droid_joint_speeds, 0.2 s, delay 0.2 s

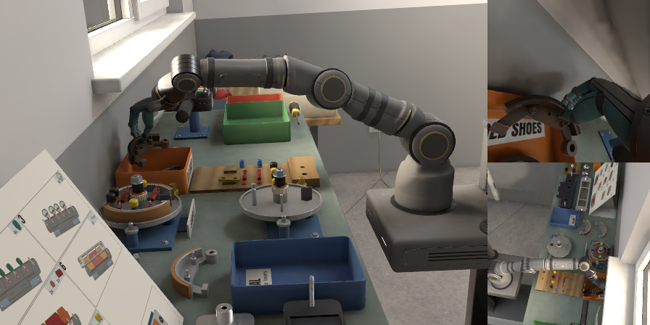R joints 0 53 14 33 -48 59 55, 722 -26 104, 21 -11 -97, 77 -59 23, 5, tips 14 30 105, 19 48 105, 6 47 105. Torso joints 411. Base. Camera 452 1192 463, 2 -94 -34, -100 -1 -5

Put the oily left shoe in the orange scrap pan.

[0.21, -0.03, 0.10, 0.41, 0.15, -0.40, -0.01, 1.00, 0.000, 0.000, 0.000, 0.000, 0.000, 0.000, 0.000, 0.000, 0.000, 0.000, 0.000, 0.000, 0.00]
